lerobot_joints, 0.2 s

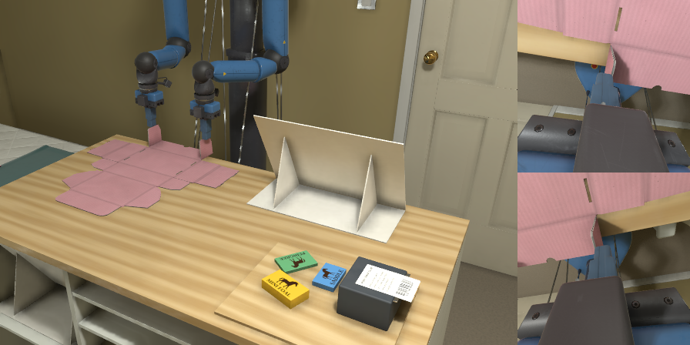R joints -18 -11 109 0 -98 18, 353 -127 85, 0 0 -100, 1 -100 0, 0. L joints -20 -11 109 -1 -99 20, 351 120 85, 0 1 -100, 1 -100 -1, 0. Torso joints 797. Base. Camera 1669 1103 737, -78 -45 -44, -51 86 0
{"right_j1.pos": -18.1, "right_j2.pos": -10.7, "right_j3.pos": 109.1, "right_j4.pos": -0.1, "right_j5.pos": -98.5, "right_j6.pos": 17.8, "right_grip.pos": 0, "left_j1.pos": -19.7, "left_j2.pos": -10.7, "left_j3.pos": 109.1, "left_j4.pos": -0.5, "left_j5.pos": -98.6, "left_j6.pos": 20.1, "left_grip.pos": 0, "t1.pos": 797.3, "forward.pos": 0.0, "left.pos": 0.0, "turn_left.pos": 0.0}

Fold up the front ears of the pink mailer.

{"right_j1.pos": -22.9, "right_j2.pos": -9.4, "right_j3.pos": 106.0, "right_j4.pos": 0.2, "right_j5.pos": -96.7, "right_j6.pos": 22.4, "right_grip.pos": 0, "left_j1.pos": -24.4, "left_j2.pos": -9.0, "left_j3.pos": 105.6, "left_j4.pos": -0.2, "left_j5.pos": -96.8, "left_j6.pos": 24.7, "left_grip.pos": 0, "t1.pos": 796.4, "forward.pos": -0.1, "left.pos": 0.2, "turn_left.pos": 0.0}
